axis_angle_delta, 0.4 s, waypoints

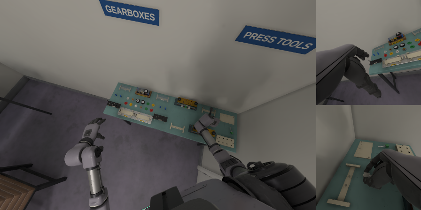R 275 -531 29, 42 -28 -86, -71 -69 -12, 2, tips 14 35 123, 21 58 125, 5 45 63, -12 43 56, -28 40 51. L 436 277 232, 21 -9 -97, -94 24 -23, 96, tips 15 12 123, 26 -105 124, 5 -106 125, -16 -106 122, -40 -102 103. Base. Camera 212 -19 933, 34 -12 -93, -35 -94 0

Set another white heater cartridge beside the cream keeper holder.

right position: 0.0 0.3 -0.1; rotation: 0.74 -0.35 0.57 0.1; gripper: 0.0; thumb: 0.3 0.4 -0.1; index: 0.0 -0.4 -0.2; middle: 0.0 0.0 0.2; ring: 0.0 0.0 0.0; little: 0.0 0.0 0.0
left position: 0.0 -0.1 0.0; rotation: -0.97 0.03 -0.23 0.1
base: 0.0 0.0 0.0
